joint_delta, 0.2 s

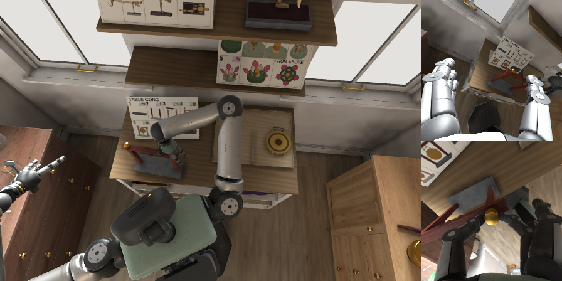R joints 125 28 -112 121 -70 24 -33, 434 -109 320, -1 -1 -100, -82 -57 1, 21, tips 0 -20 144, 23 78 145, 0 19 145, -23 78 145. L joints 70 95 -41 118 -58 23 -147, 522 365 505, 64 -51 -58, -31 -85 42, 126, tips 0 76 145, 23 -74 147, 0 -74 147, -23 -74 147. Torso joints 814. Base. Camera -46 -120 1479, 36 -16 -92, -42 -91 0

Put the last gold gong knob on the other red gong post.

R496500502498499499769485t500527487i500500500m500459476r500500500 L500500500499499500500500i500500500m500500500r500500500 B500500500
